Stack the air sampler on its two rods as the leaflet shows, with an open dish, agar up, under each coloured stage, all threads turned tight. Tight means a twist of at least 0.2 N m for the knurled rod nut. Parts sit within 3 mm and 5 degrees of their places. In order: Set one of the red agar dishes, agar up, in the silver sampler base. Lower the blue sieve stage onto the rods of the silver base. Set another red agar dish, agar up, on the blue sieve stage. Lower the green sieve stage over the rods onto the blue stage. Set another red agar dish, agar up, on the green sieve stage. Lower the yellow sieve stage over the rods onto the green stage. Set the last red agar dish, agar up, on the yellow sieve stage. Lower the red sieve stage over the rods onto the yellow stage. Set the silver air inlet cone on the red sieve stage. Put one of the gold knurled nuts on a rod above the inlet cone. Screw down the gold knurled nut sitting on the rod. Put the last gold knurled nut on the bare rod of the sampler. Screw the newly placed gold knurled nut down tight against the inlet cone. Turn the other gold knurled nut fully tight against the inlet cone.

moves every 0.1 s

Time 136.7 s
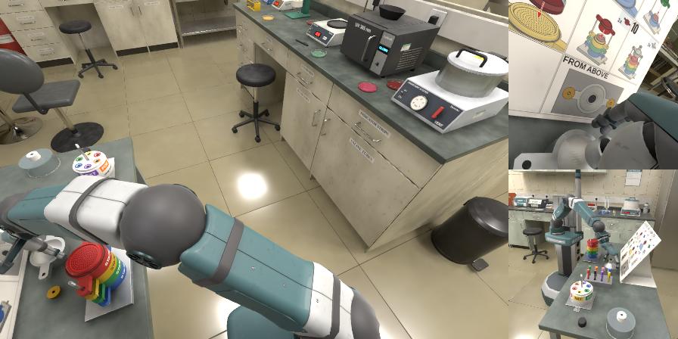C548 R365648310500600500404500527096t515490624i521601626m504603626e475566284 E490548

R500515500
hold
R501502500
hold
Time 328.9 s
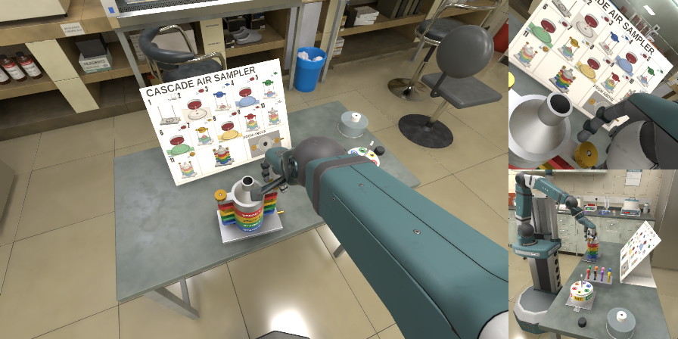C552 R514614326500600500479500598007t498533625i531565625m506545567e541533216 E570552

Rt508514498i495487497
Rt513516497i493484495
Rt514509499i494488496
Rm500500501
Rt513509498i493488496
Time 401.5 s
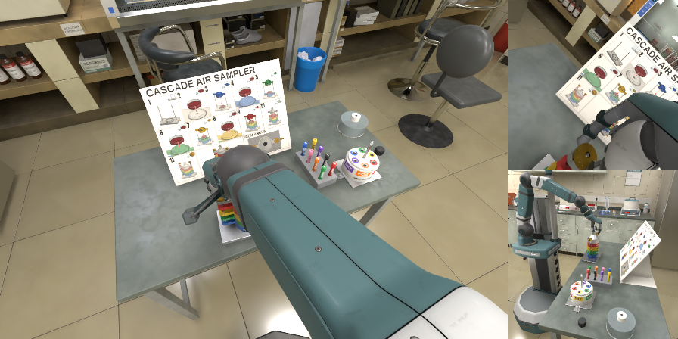C552 R483614318500600500456500590002t503536624i527562626m507544571e536534218 E570552

Rt516512495i493487494
Rt517513495i494486494
Rt517514495i495485495
Ri496484495
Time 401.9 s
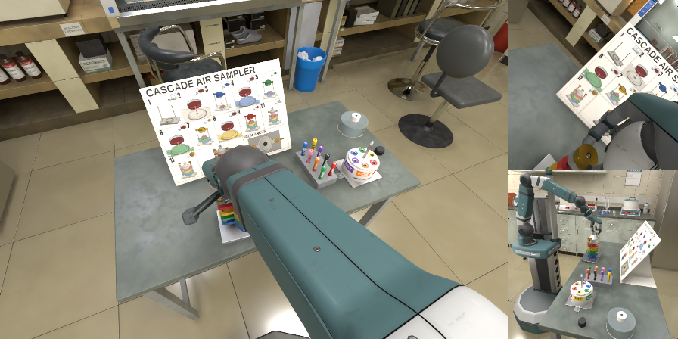C552 R483614318500600500456500590007t507532624i520565626m507544571e536534218 E570552

Rt510499500i495501500
Rt509496501i497503500
Rt507495500i499505500
Rt501497500i502504500
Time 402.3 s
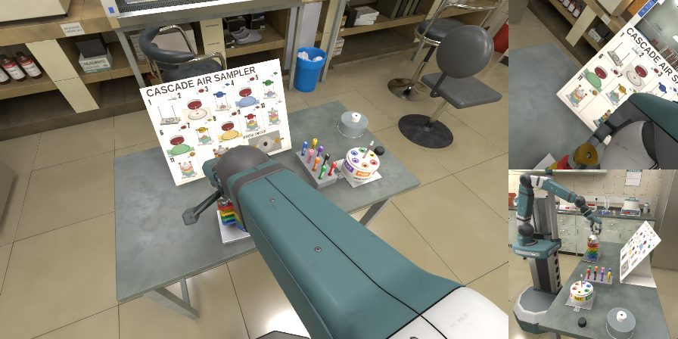C552 R483614318500600500456500590013t515528625i515568626m507544571e536534218 E570552

Rt493499500i508501500
Rt486503500i513497500
Rt484507500i514493500
Rt490509500i510492500
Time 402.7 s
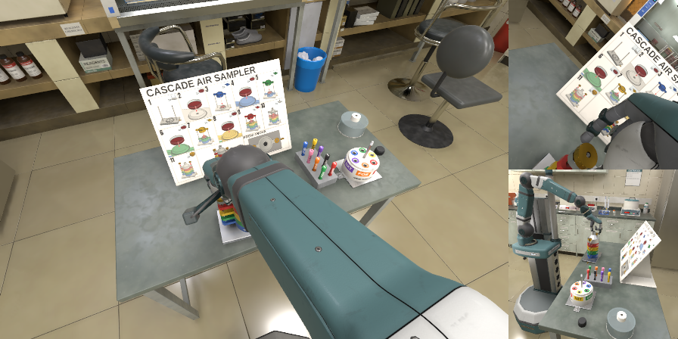C552 R483614318500600500457500590012t503529625i528567626m507544571e536534218 E570552

Rt500511499i501489498
Rt510515498i494485496
Rt513516497i491484495
Rt514509499i493488496
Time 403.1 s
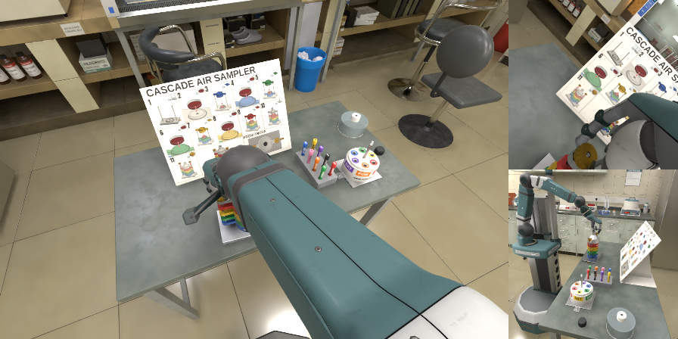C552 R483614318500600500457500590000t501538624i530560626m507544571e536534218 E570552

hold
Rt515509498i494488495
Ri493488495
Rt515511497
Rt516512496i494487495
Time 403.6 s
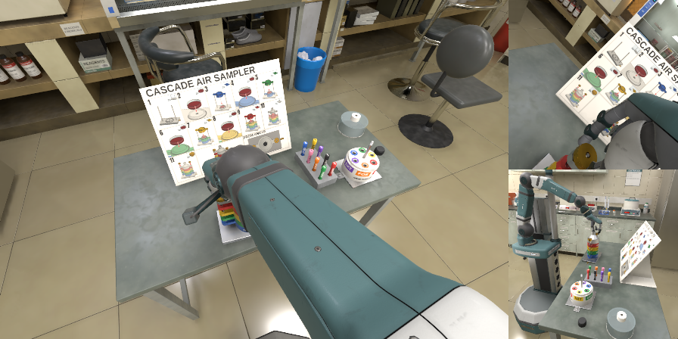C552 R483614318500600500456500590003t503535624i525562626m507544571e536534218 E570552

Ri494486495
R500500499t516513496
Ri496486495
Rt508496501i498503500
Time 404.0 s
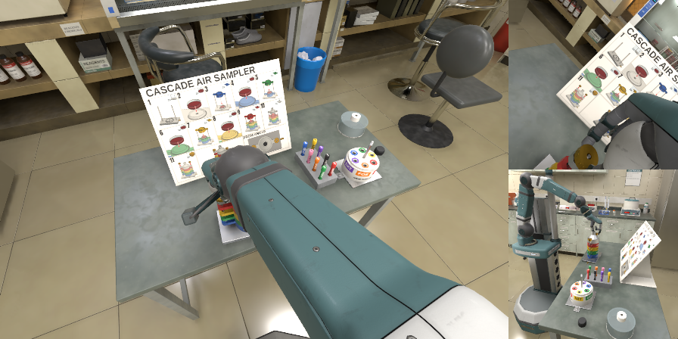C552 R482614318500600500456500590007t506532624i520564626m507544571e536534218 E570552

Rt505495500i500506500
Rt503495500i501505500
R502500500t498499500i504502500
Rt492503500i508498500
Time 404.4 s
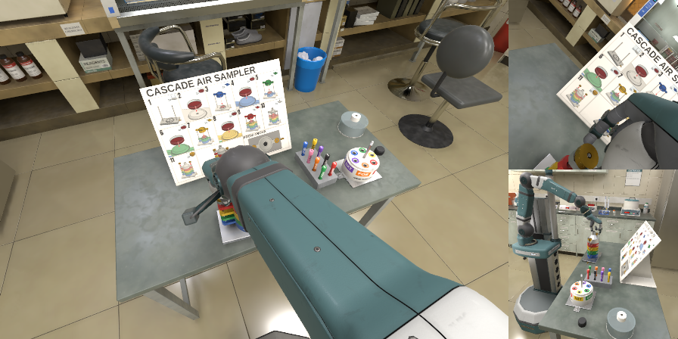C552 R483614318500600500456500590015t509527624i521570626m507544571e536534218 E570552

Rt490506500i511494500
Rt491507500i509494500
Rt498509500i502492499
Rt507513499i495488497
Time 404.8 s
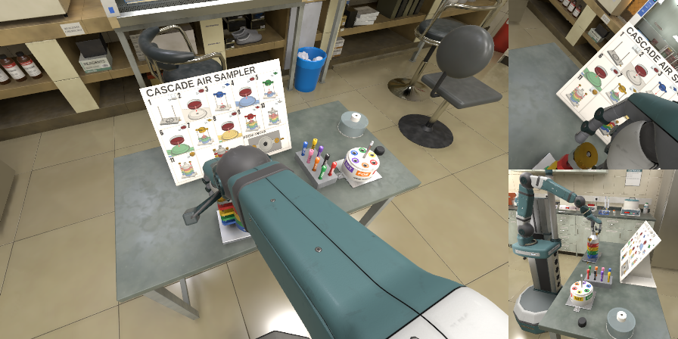C552 R483614318500600500457500590006t498533624i532564626m507544571e536534218 E570552

Rt513516498i491484495
R500499500t515509499i493488496
hold
Ri494488496
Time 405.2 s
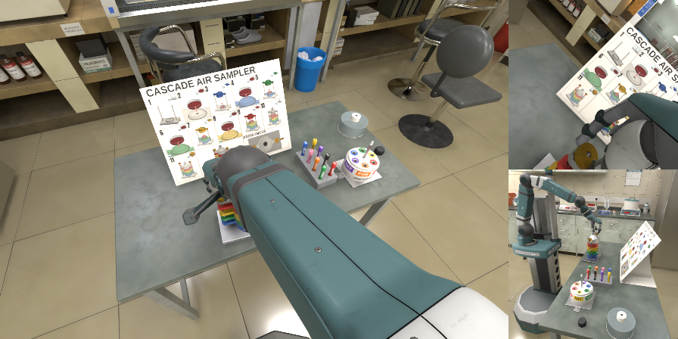C552 R483614318500600500456500590001t502537624i529560626m507544571e536534218 E570552

Rt514510498
Ri494488496
Ri494488495
Rt512513496
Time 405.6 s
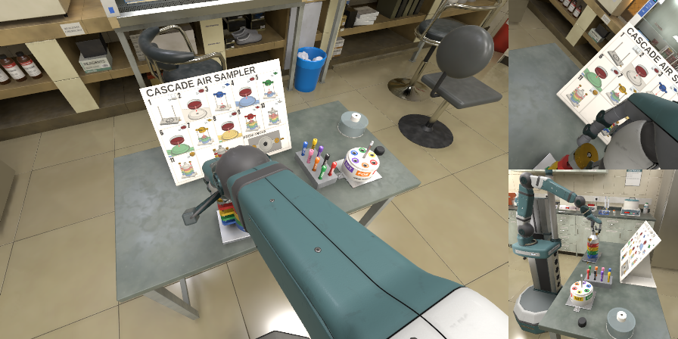C552 R483614318500600500456500590004t505534625i527562626m507544571e536534218 E570552

Ri494487495
Ri495487495
Rt500500499i499501500
Rt499498500i502503500
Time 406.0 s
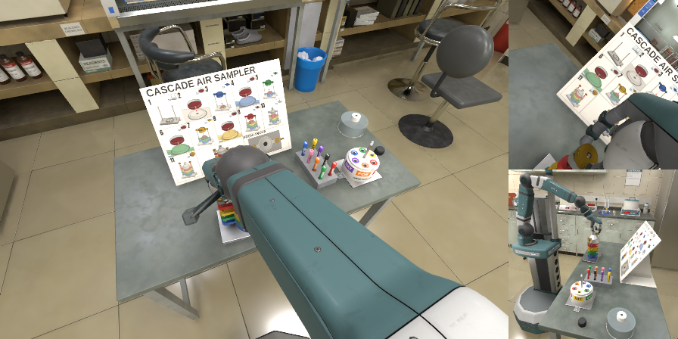C552 R483614318500600500456500590007t506532624i524564626m507544571e536534218 E570552

Rt498497500i503504500
Rt497498500i503502500
Rt496501500i504500500
Rt495503500i505497500
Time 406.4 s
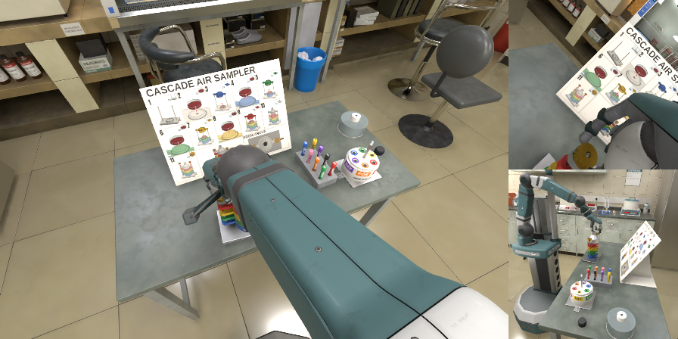C552 R483614318500600500457500590010t502530624i528567626m507544571e536534218 E570552

Rt495505500i505496500
Rt499506500i502495500
Rt505509499i496491498
Rt512514498i492485496
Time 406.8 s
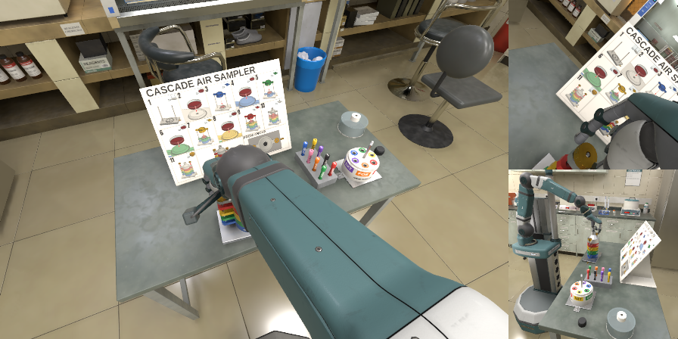C552 R483614318500600500457500590001t500537624i531561626m507544571e536534218 E570552

Rt513514498i492484495
Rt514508499i493488496
hold
hold
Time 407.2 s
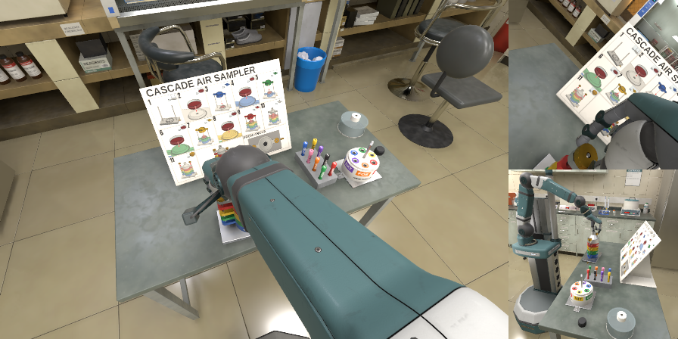C552 R483614318500600500456500590001t502536624i528561626m507544571e536534218 E570552

Ri495489496
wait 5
Rt508511498i497489496
Rt501503500i501497499
Rt496498500i504502500
R501500500t498496500i502504500
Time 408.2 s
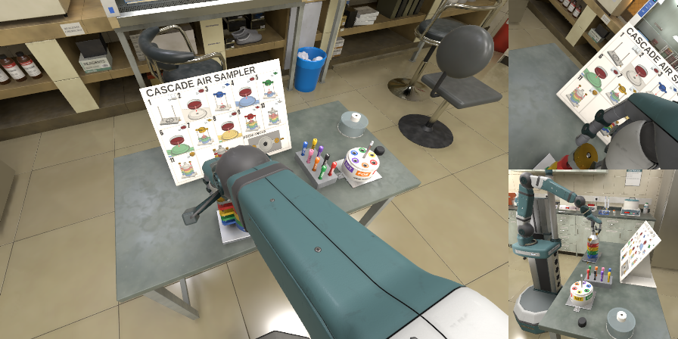C552 R483614318500600500456500590002t500536624i530561626m507544571e536534218 E570552

Rt504493500i497507500
Rt510492500i490508500
Rt514493500i487506500
Rt499501500i501499500
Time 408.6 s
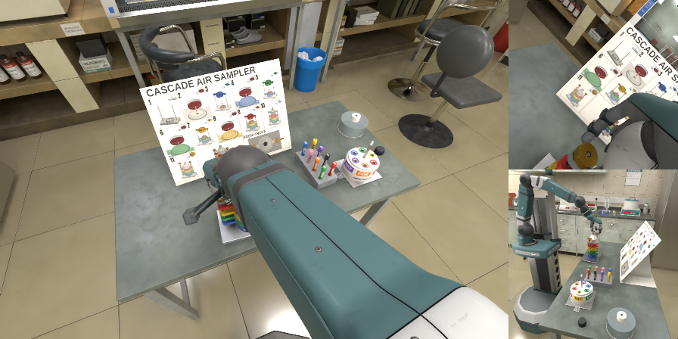C552 R483614318500600500457500590014t508528624i522570626m507544571e536534218 E570552

Rt501499501i498499500m500500502
Rt505497500i496500499m500499503
hold
hold
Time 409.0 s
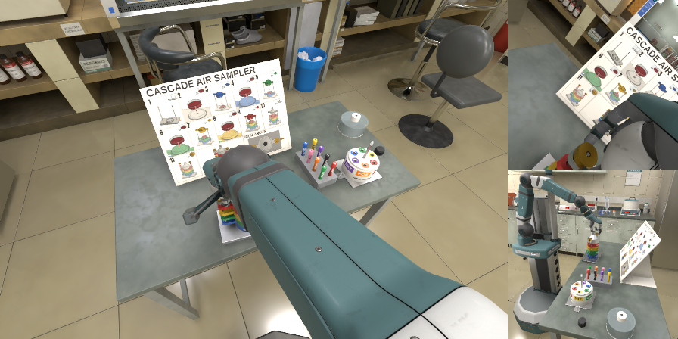C552 R483614318500600500457500590015t513526625i518569625m507543573e536534218 E570552

Ri497500500
Rt501495500i498504500
hold
hold
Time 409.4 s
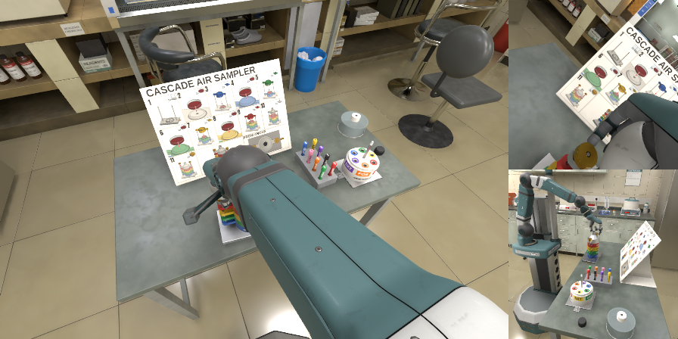C552 R483614318500600500457500590021t515522624i515572625m507543574e536534218 E570552

hold
hold
hold
R500490500t500490500i500510500
R500479499t500484500i500516500
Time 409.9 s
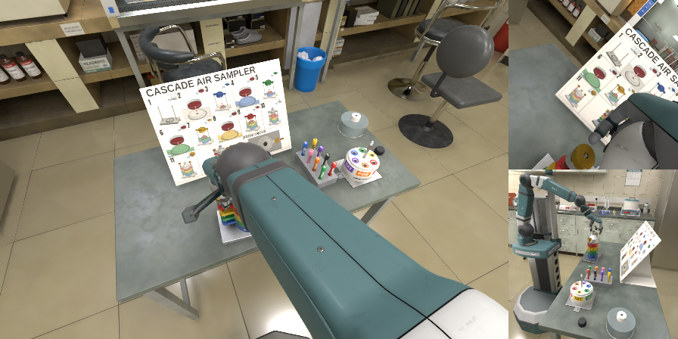C552 R483611318500600500457500590030t515516625i515579625m507543574e536534217 E570552

R502467497
R504461493
R508460486
R511463478
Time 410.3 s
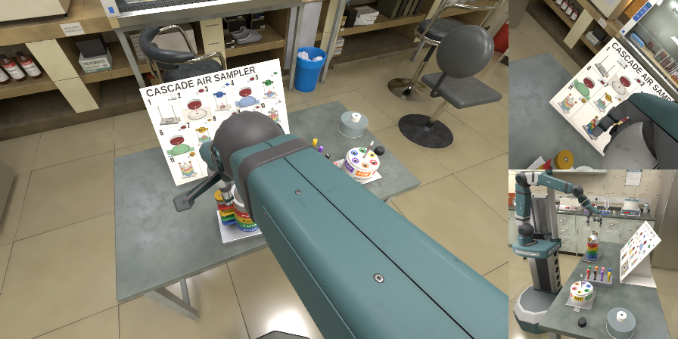C552 R485596314500600500457500590047t515504624i515589625m507543574e539533211 E570552

R513467473
R514471472500500500500
R512478478
R509485484
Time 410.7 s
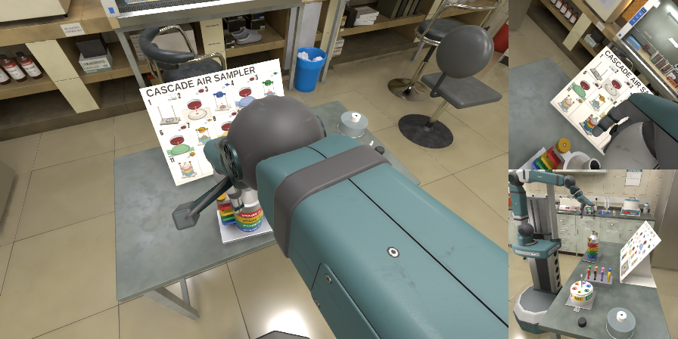C552 R490586304500600501457499590047t515504624i515589625m507543574e544532200 E570552

R504492492
hold
hold
hold
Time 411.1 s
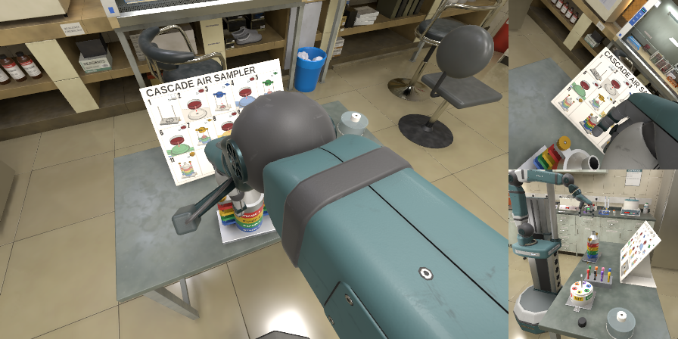C552 R491584302500600500457500590047t515504624i515589625m507543574e545532198 E570552

hold
hold
hold
hold
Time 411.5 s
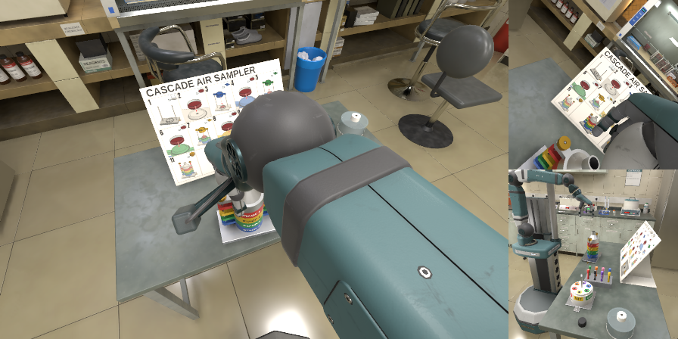C552 R491584302500600500457500590047t515504624i515589625m507543574e545532198 E570552

hold
hold
hold
hold
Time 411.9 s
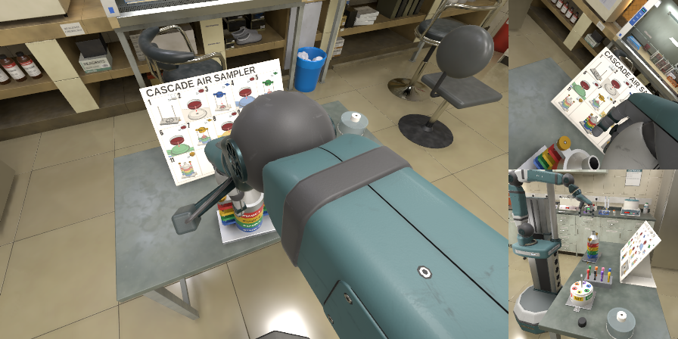C552 R491584302500600500457500590047t515504624i515589625m507543574e545532198 E570552

done
